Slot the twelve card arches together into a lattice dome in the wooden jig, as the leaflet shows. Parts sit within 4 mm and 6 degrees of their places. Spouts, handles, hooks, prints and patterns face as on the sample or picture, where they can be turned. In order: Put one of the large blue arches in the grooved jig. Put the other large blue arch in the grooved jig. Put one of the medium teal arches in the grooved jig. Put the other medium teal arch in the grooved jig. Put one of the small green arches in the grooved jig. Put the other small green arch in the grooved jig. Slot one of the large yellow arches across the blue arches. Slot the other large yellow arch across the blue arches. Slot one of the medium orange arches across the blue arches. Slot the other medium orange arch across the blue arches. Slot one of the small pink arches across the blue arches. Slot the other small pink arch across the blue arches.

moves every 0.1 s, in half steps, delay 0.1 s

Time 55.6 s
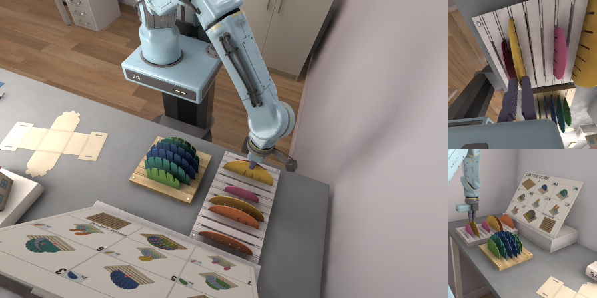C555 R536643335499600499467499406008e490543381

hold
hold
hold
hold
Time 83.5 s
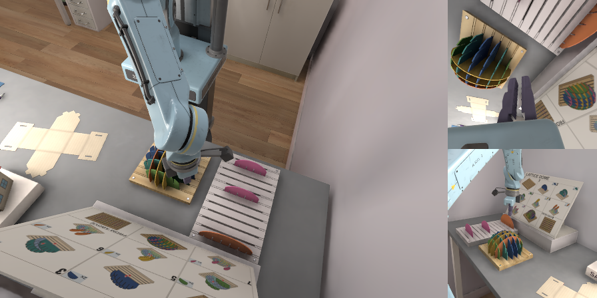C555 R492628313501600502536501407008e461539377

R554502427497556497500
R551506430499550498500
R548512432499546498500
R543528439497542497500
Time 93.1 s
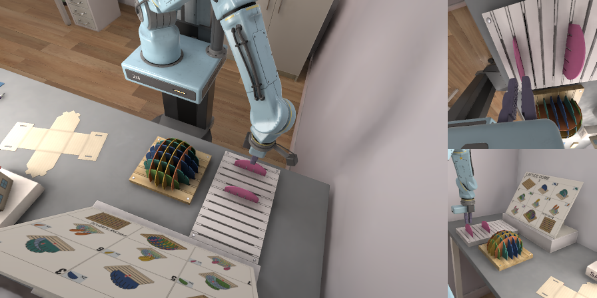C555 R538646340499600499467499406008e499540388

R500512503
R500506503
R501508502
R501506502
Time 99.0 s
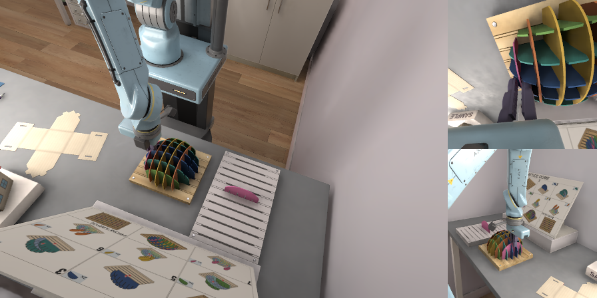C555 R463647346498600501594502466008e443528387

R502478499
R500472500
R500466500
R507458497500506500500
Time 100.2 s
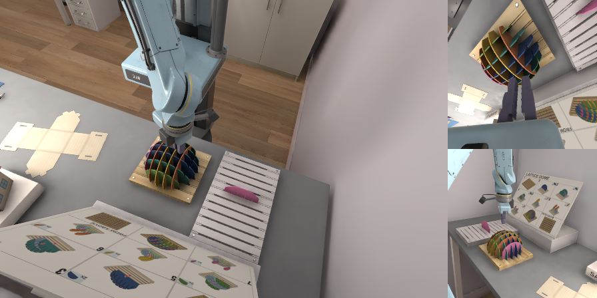C555 R489630335498600500560502420008e462526388

R582500464499560498500
R583500463499560498500
R586504463500560500500
R586508463500560500500
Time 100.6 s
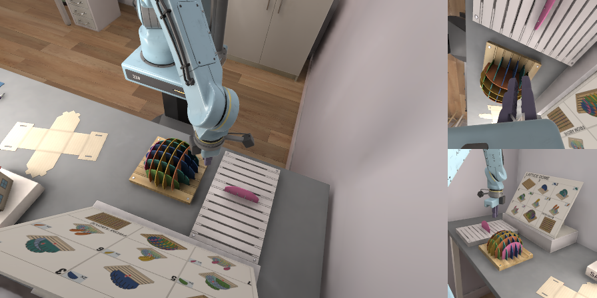C555 R505630328498600500524501403008e473531385

R589518461497558500500
R582534464497552500500
R565550473499542498500
R540554483500530500500e531554478
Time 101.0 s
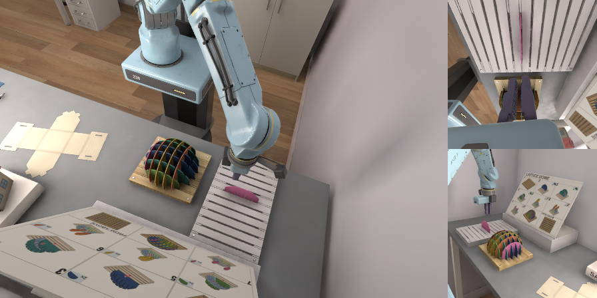C555 R524634320498600500481499402008e489542381

R518546490500516500500e515536483
R505530496499506498500e505518491
R499512498
hold
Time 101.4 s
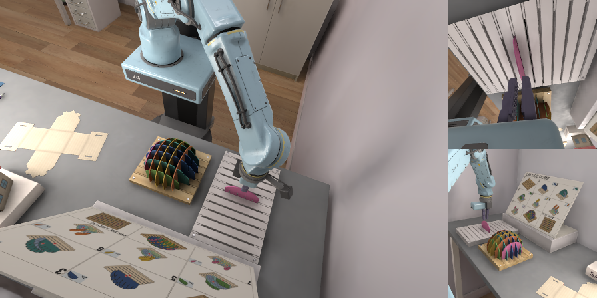C555 R530644317498600500467499406008e494551377

R500498500500500500500
R500500500
hold
R500508500
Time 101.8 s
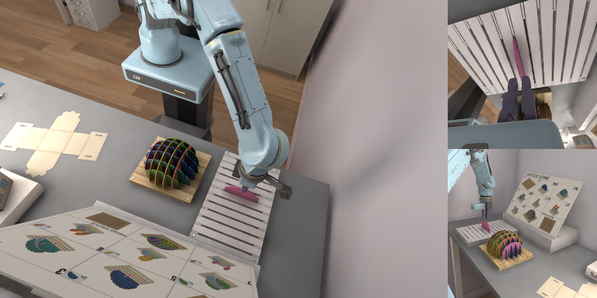C555 R530644317498600500466499406008e494551377

R498520501
R498524501
R500518503
R501510502
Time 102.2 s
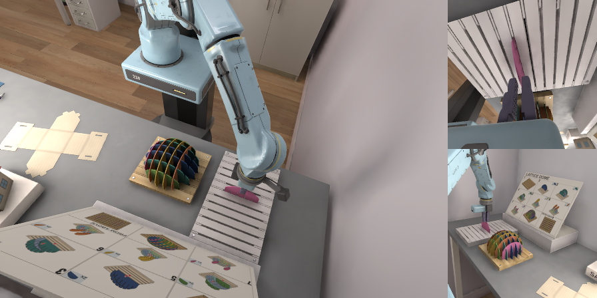C555 R529648317498600500466499406008e495553377

R501508502
R501506502
R500504503
R500502503500500500492
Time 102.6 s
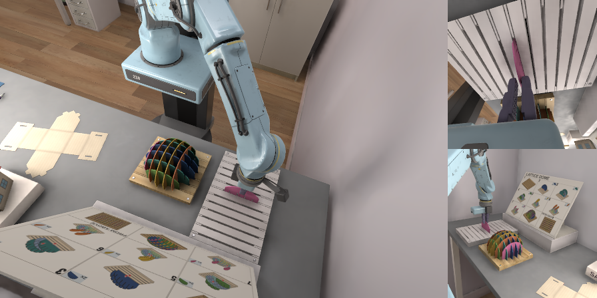C555 R530649318499600500467499406008e495553376

hold
hold
hold
hold
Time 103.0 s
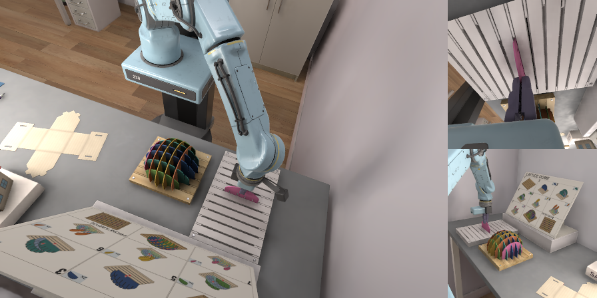C555 R530649318499600500467499406001e495553376

hold
R502496499
R500488500
R500480500
R500470500
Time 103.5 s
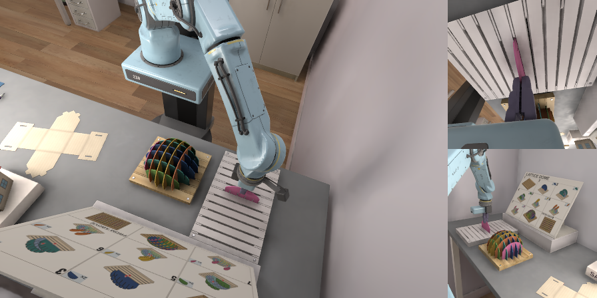C555 R530648318499600500467499406001e495553377

R493462503500490500500
R478452508500472500500
R463448512500456500500
R456454515500446500500
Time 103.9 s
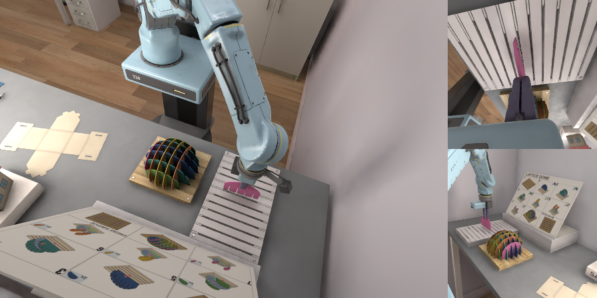C555 R527638319499600499480499402001e490544380

R454460517500442500500
R454464517501440502500
R457470517501440502500
R457474517500440500500e448472509
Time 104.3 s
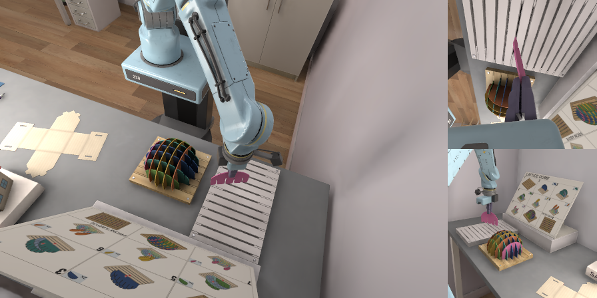C555 R518631322499600499518499402001e482537382

R455476518500440500500
R452480521501440502500
R453486525501440502500
R452490526500442500500
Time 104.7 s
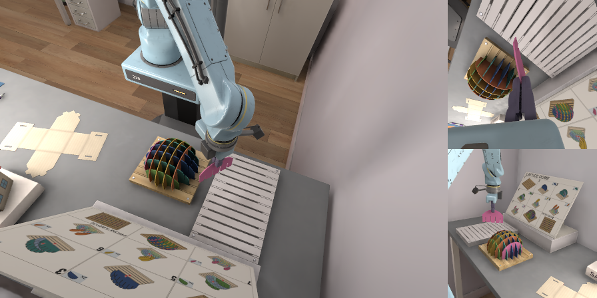C555 R508626326499600499560500420001e471531385

R444494530500442500500
R440498534500442500500
R447504530500454500500
R465510521501472502500
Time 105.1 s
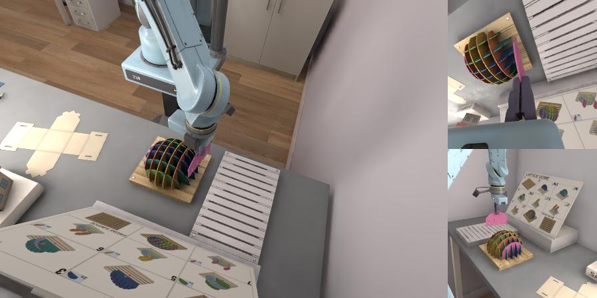C555 R496624333499600499589501454001e461525389

R483512511501486502500
hold
hold
hold
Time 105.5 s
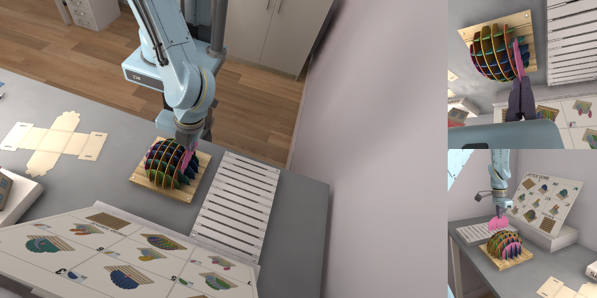C555 R491626336499600500594501467001e457524390

R499508498
R499518498
R499530498
R500540500
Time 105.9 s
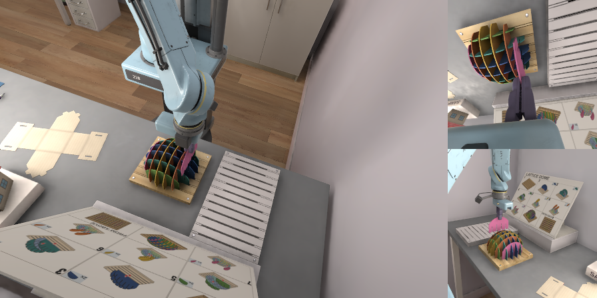C555 R491629336498600500594501466001e457525389

R500544500
R502542499e500522477
R500536500
R500532500
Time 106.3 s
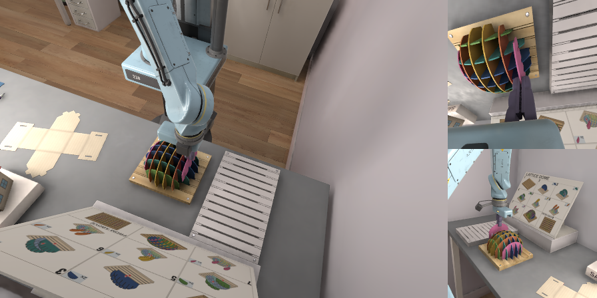C555 R491637336498600500594501467001e458529385

R500528500
R500526500
R500524500
R500524500
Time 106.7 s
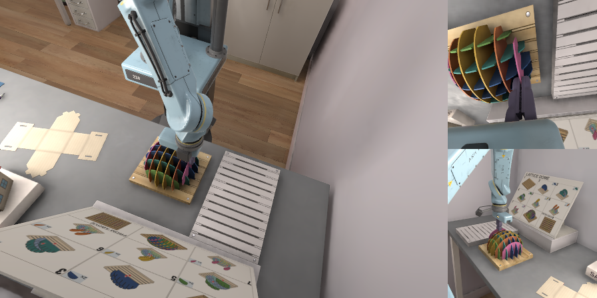C555 R491643336498600500594501467001e459532382

R500522500
R500516500
hold
hold
